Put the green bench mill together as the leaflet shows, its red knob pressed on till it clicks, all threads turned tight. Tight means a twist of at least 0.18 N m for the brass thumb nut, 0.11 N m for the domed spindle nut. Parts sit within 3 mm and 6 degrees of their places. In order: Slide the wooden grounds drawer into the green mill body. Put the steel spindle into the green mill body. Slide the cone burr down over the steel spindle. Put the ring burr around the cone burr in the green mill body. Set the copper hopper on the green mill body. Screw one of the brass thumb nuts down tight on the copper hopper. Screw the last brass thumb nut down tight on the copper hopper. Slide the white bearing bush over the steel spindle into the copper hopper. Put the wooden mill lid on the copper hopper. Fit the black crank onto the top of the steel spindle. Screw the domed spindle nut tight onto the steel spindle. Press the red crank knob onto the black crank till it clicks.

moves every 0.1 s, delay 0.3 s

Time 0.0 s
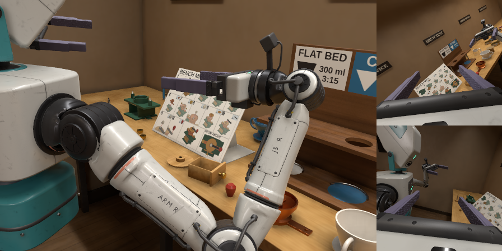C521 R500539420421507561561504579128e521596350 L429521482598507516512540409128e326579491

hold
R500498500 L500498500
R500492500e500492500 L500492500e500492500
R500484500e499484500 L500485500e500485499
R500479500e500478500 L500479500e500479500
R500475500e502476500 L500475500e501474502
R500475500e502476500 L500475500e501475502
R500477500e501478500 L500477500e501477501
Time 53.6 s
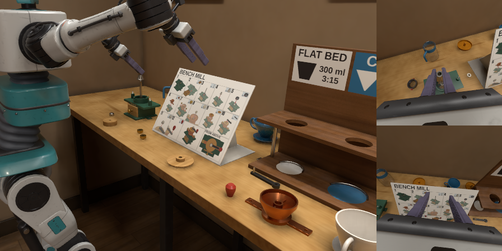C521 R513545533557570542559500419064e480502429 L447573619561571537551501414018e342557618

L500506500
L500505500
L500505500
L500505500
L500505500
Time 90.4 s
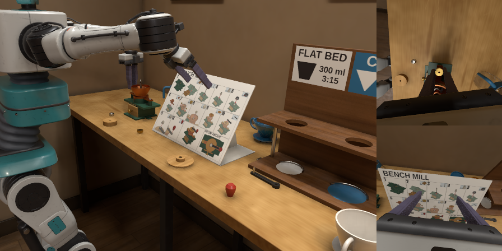C521 R513565533557571542560500420114e484515429 L432597633501600500557500582024e357526621

L500506500
L499505500
L500503500
hold
hold
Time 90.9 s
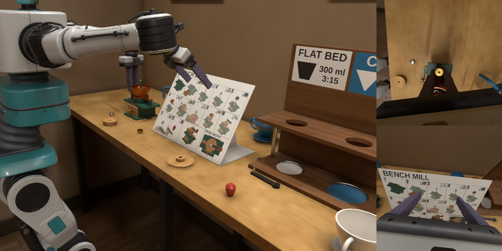C521 R513565533557571542560500420114e484515429 L432600633500600500557500582024e358528621

L500502500500525500500
L500502500500549500500
L500502500500557500500
L500502500500558500500
L501503500500558500500
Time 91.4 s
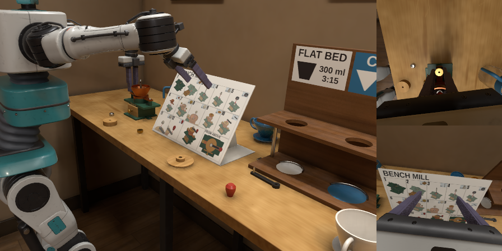C521 R513565533557571542560500420114e484515429 L432600633500600500576500565024e358528621

L501503500500558500500
L501503500500559500500
L501503500500559500500
L502503500500558500500e500497500
L502503500500558499500
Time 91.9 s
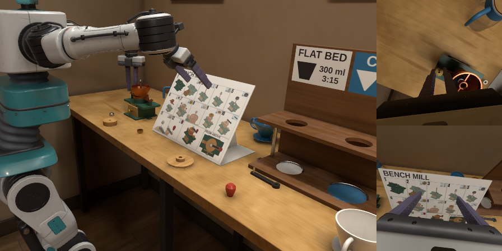C521 R513565533557571542560500420114e484515429 L432600633500600500593500463024e358528621

L502503500500559499500
R501500501 L502503499500559500500
L502503499500559499500
L502503499500559499500
L502503498500559500500
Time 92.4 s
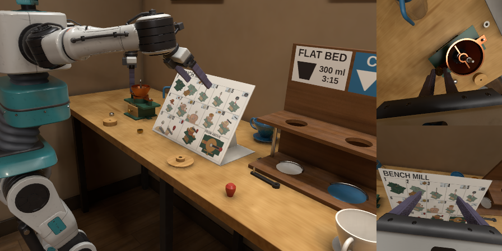C521 R513565533557571542560500420114e484516429 L431600633499600500509500400024e358528621

L502503498500558500500
L502503498499558500500
L501503498499559500500
L501503498499559500500e500497500
L501503498499559500500
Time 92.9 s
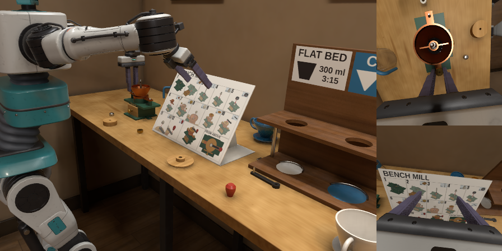C521 R513565533557571542560500420114e484516429 L432600634500600501415500447024e358528621

L501503498499559500500
L500503498499558500500
L500503498500558500500
L500503498500555500500
L500503498499535500500
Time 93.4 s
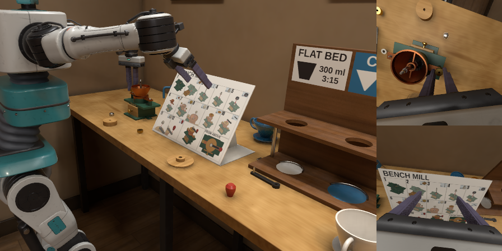C521 R513565533557571542560500420114e484515429 L432600634500600501414500552024e358528621

hold
hold
hold
L500500500500500500500
hold
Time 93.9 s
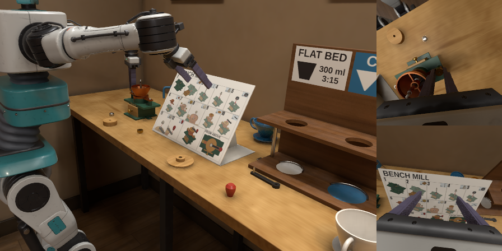C521 R513565533557571542560500420114e484515429 L432600633501600501461500592024e358528621

hold
hold
L500500500500500500510
L500500500500500500508
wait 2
L500501500500491500500
L500502499499469500500
L500502499499451500500
L500501499500444501500
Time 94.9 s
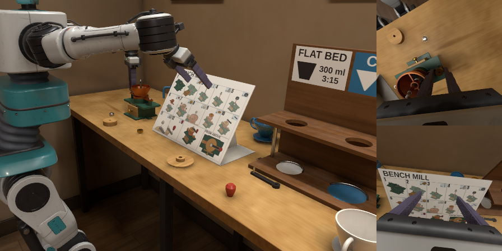C521 R513565533557571542560500420114e484515429 L432600633501600501460500592032e358528621

L500500500500443501500
L500500500500443500500
L499500500500443500500
L499500500500443500500
L500500500500442500500
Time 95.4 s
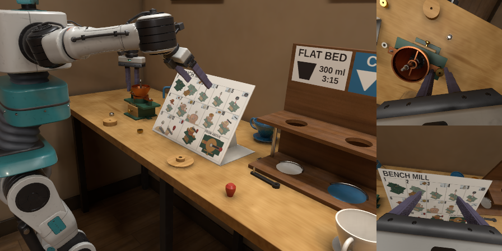C521 R513565533557571542560500420114e484515429 L432600633500600500402500521032e358529621

L500500500500442500500e499498500
L500500500500443500500
L500499500500443500500
L500500500500443500500
L501500500500443500500
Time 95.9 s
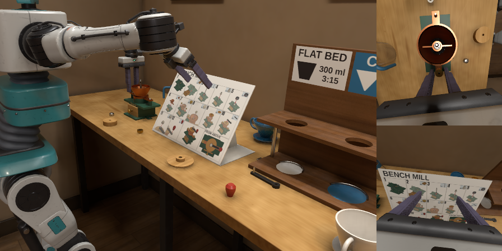C521 R513565533557571542560500420114e484515429 L432600633500600500437500422032e358529621

L500500500500443500500
L500500500500443500500
Re500501500 L500499500500443500500e500496500
L500499500500443500500
L500499500500443500500
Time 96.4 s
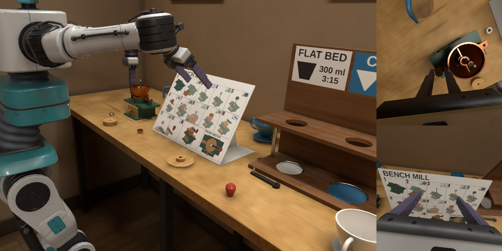C521 R513566533557571542560500420114e484515429 L432600633500600500540500408032e358529621

L500500500500442501500
L500500500500442501500
L500500500500443500500
L500500500500443500500
L500500500500443500500
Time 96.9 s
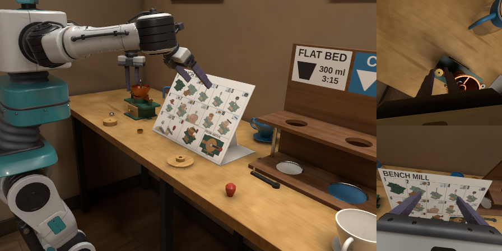C521 R513565533557571542560500420114e484515429 L432600633500600500600500493032e358528621

L500500500500443500500
L500500500500443500500
Re500501500 L500500500500452500468e501497500
L500500500500474500500
hold
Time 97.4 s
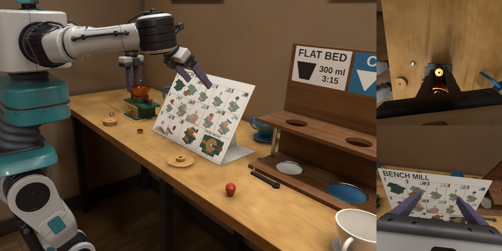C521 R513565533557571542560500420114e484515429 L432600633501600500552500585032e358529621

hold
hold
hold
L500500500500509500500
L500500500500531500500
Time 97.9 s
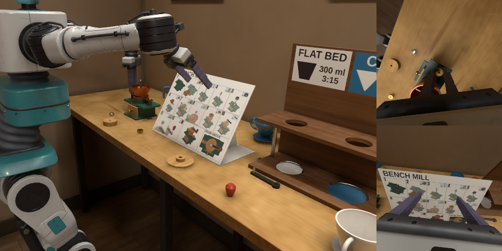C521 R513565533557571542560500420114e484516429 L432600633501600500521500598025e358528621

L500500500500550500500
L500500500500556500500
L500500500500557500500
L500500500500557500500
L500500500500557500500
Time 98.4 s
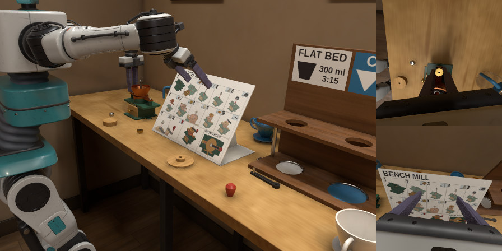C521 R513565533557571542560500420114e484516429 L432600633500600500568500573025e358528621

L500500500500558500500
L501500500500558500500
L501500500500557500500
L501500500500557500500e500496500
L501500500500558500500
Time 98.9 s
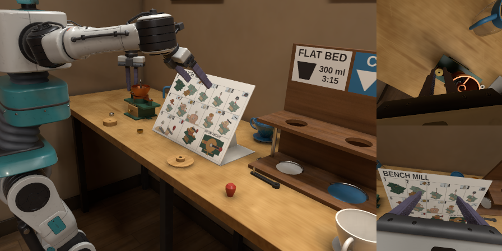C521 R513565533557571542560500420114e484516429 L432600633500600500596500473025e358529621

L501500500500558499500
L501500500500557499500
L502500500500557500500
L502500500500558500500
L502500499500558499500
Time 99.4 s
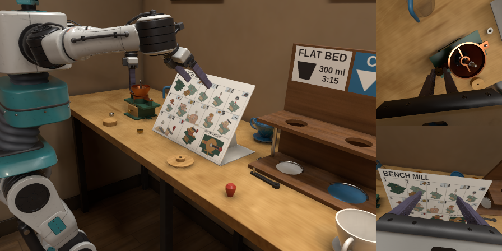C521 R513565533557571542560500420114e484516429 L432600633500600500521500402025e358528621

L502500499499557499500
L502500499499557499500
L501500499500558499500
L501500499500558500500
L501500499499557500500e501496500
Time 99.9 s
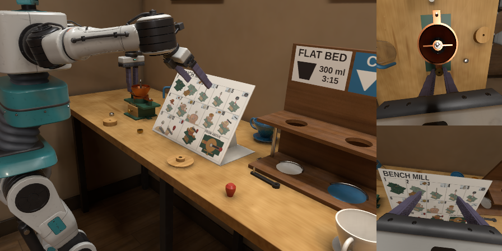C521 R513565533557571542560500420114e484516429 L432600633500600501423500436025e358529621

L501500498499557500500
L501500498500558500500
L501500498500558500500
L500500499499557500500
L500500499499548500500
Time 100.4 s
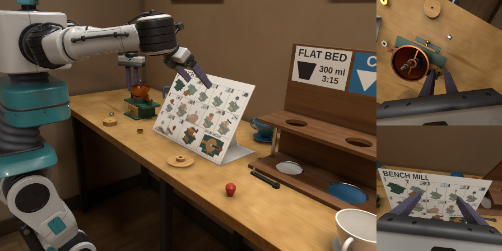C521 R513565533557571542560500420114e484516429 L432600633500600501408500540025e358528621

L500500499500526500500
hold
hold
L500500499500500500510
L500500499500500500507
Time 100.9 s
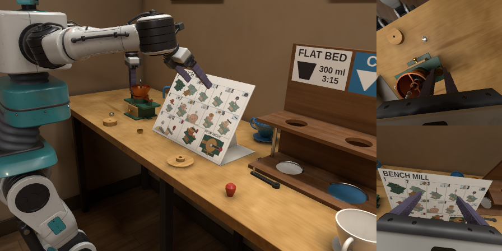C521 R513565533557571542560500420114e484516429 L432600633500600500462500593025e358529621

hold
hold
L500500500500499500500
L500500501500481500500
L500500501500457500500
L500500500500445500500
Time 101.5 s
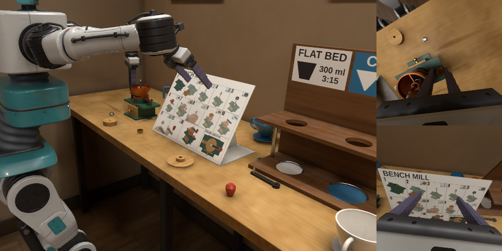C521 R513565533557571542560500420114e484516429 L432600633500600500462500593032e358529621

L500500500500443500500
L500500500500443500500
L500501500500442500500
L499501500500442500500e498498500
L499500500500443500500
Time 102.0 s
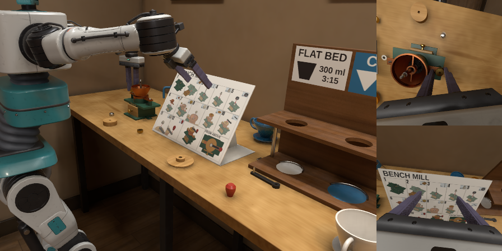C521 R513565533557571542560500420114e484516429 L432600633500600501409500542032e358529621

L500500500500443500500
L500501500500443500500
L500500500500443500500
L500499500500442500500
L500499500500442500500
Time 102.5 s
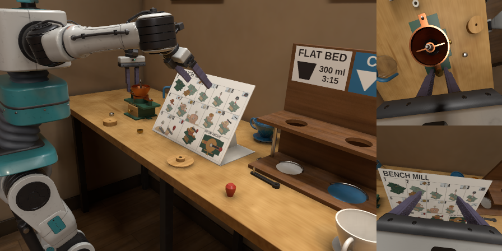C521 R513566533557571542560500420114e484515429 L432600633500600500421500438032e358529621

Re499500500 L500500500500443500500e500497500
L500500501500443500500
L500499500500443500500
L500499500500443500500
L500501500500443500500
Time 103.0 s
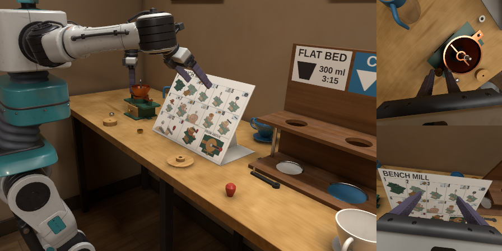C521 R513566533557571542560500420114e484515429 L432600633500600500519500402032e358529621

L500501500500442500500
L500500500500442501500
L500499500500443501500
L501500500500443500500
L500500500500443500500
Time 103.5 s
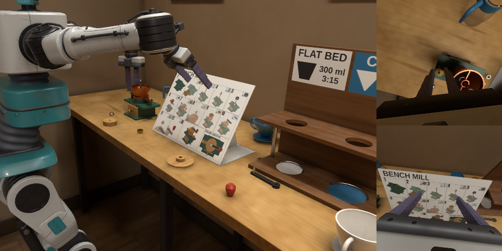C521 R513565533557571542560500420114e483515429 L432600633500600500596500472032e358529621

L500500500500443500500e500496501
L500500500500443500500
L500500500500444501468
L500500499500462501500
L500500499500485500500
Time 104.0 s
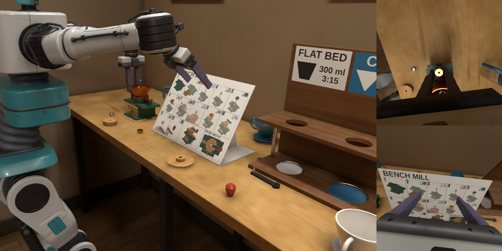C521 R513566533557571542560500420114e483515429 L432600633501600500569500572032e358528621

hold
L500500500500502500500
L500500500500520500500
L500500500500543500500
L499500500500554500500
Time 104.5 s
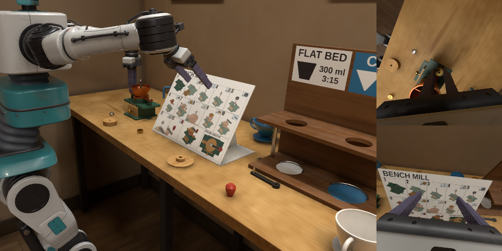C521 R513565533557571542560500420114e483515429 L432600633500600500520500598025e358528621

L500500500500557500500
L500500500500558500500
L500500500500557500500
L500500501500557500500
L500500501500557500500
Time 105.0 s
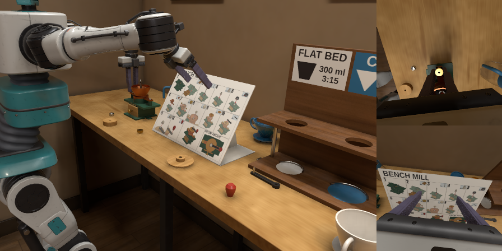C521 R513565533557571542560500420114e483515429 L432600633500600500582500557025e358528621

L501500501500557500500
L501500501500558500500e501496500
L501500501500558500500
L501500500500557500500
L502500500500557500500
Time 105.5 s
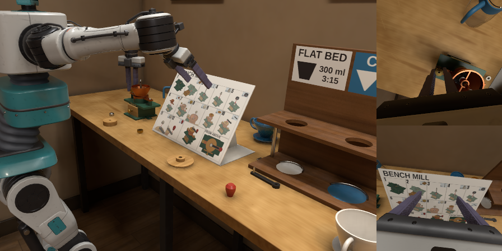C521 R513565533557571542560500420114e483515429 L432600633500600500589500454025e358529621

L502500500500558500500
L502501500500558500500
L502501500500557500500
L502501499500557500500
L502501499500558500500
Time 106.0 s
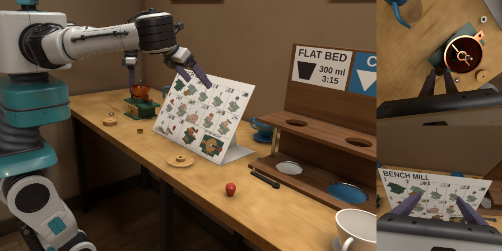C521 R513565533557571542560500420114e483515429 L432600633500600500499500400025e358529621

L502501499499558500500
L502501499499557500500
L501501498499557500500
L501501498499558500500e501496500
L501501498499558500500
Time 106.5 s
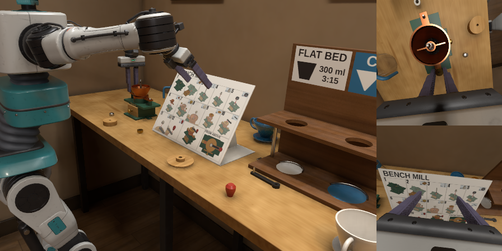C521 R513565533557571542560500420114e483515429 L432600634500600501411500455025e358529621

L501501498500557500500
L500501498500557500500
L500501498499556500500
L500501499499538500500
L500501499500515500500
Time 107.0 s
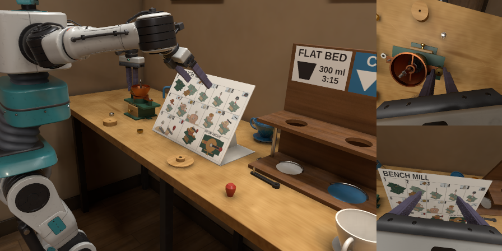C521 R513565533557571542560500420114e483515429 L432600633500600501419500558025e358528621

hold
hold
L500501499500500500510
L500501499500500500507
hold
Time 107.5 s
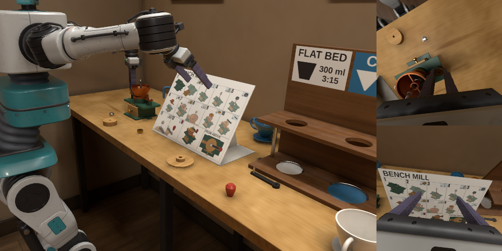C521 R513565533557571542560500420114e483515429 L432600633500600500462500593025e358529621

hold
L500499500500491500500
L500499500500468500500
L500499501500450500500
L500500500500444500500
L500500500500443500500
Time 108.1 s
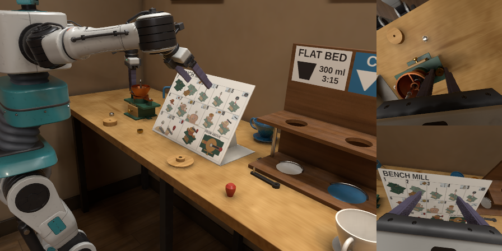C521 R513565533557571542560500420114e483515429 L432601633500600500458500591032e358529621

L500500500500442500500
L500500500500442500500
L500500500500443500500e501496500
L500500500500443500500
L500500500500443500500
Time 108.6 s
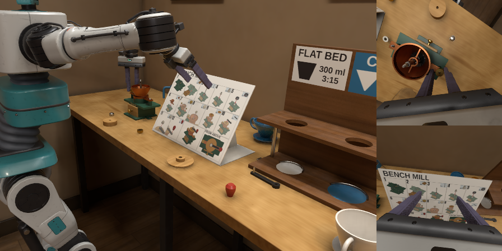C521 R513565533557571542560500420114e483515429 L432600633500600501400500510032e358529621

L499500500500443500500
L500500500500442499500
L500500500500442499500
L500500500500443500500
L500500500500443500500
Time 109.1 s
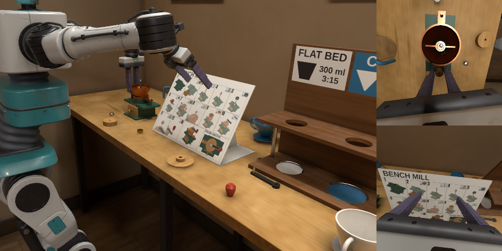C521 R513565533557571542560500420114e484515429 L432600633499600501445500416032e358528621

L500500500500443500500
L500500500500443500500
L500500500500443500500
L500500500500443500500
L500500500500442500500e499498500
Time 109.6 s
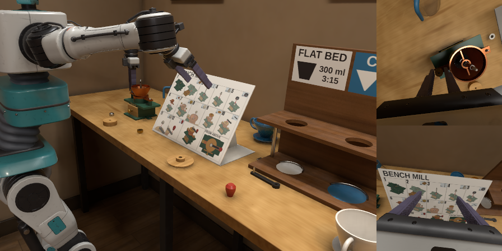C521 R513565533557571542560500420114e484515429 L432600633500600500549500413032e358529621

L500500500500442500500
L500500500500443500500
L500500500499443500500
L500500500499443500500
L500500500500443501500e501496500
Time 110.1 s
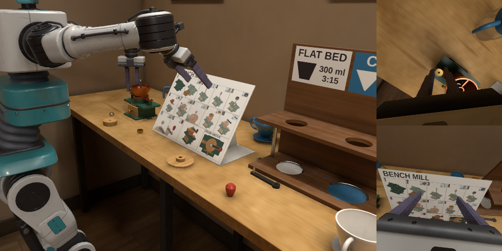C521 R513565533557571542560500420114e484514429 L432600633500600500600500504032e358529621

L500500500500443501500
L500499500500451500468
L500499500500474500500
L500500500500493500500
hold
